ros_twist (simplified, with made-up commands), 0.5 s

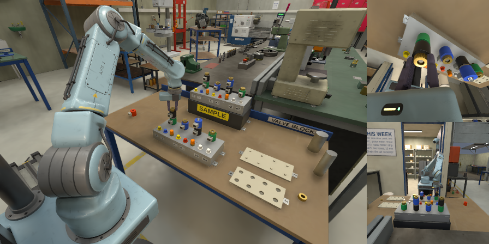R 586 151 156, 0 0 -100, 69 -72 0, 27. Base. Camera -3 -343 572, 67 50 -55, 60 -80 0

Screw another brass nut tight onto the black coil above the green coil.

twist: {linear: {x: -0.002, y: -0.002, z: 0.000}, angular: {x: 0.00, y: 0.00, z: -0.18}}
gripper: {position: 0.000}
cmd_vel: {linear: {x: 0.000, y: 0.000}, angular: {z: 0.000}}
